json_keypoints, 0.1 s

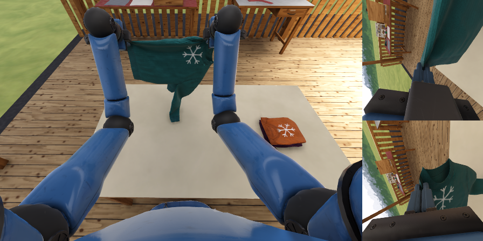R 749 -163 456, 80 0 -60, -60 -1 -80, 6. L 746 201 454, 79 0 -61, -61 -1 -79, 5. Base. Head -3 54. Camera 103 -4 761, 58 -3 -81, -5 -100 0
{"right": {"points": [653.3, -163.0, 528.4, 756.9, -162.4, 466.3, 741.3, -162.7, 445.7]}, "left": {"points": [651.3, 200.9, 527.6, 738.8, 200.7, 444.6, 753.8, 200.9, 464.0]}, "base": [0.0, 0.0, 0.000], "head": [-0.051, 0.951]}

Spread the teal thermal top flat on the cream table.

{"right": {"points": [664.3, -163.5, 544.4, 770.4, -162.8, 487.1, 756.8, -163.1, 467.1]}, "left": {"points": [662.4, 200.7, 543.0, 755.8, 201.0, 467.1, 767.1, 201.0, 483.6]}, "base": [0.0, -0.1, 0.000]}
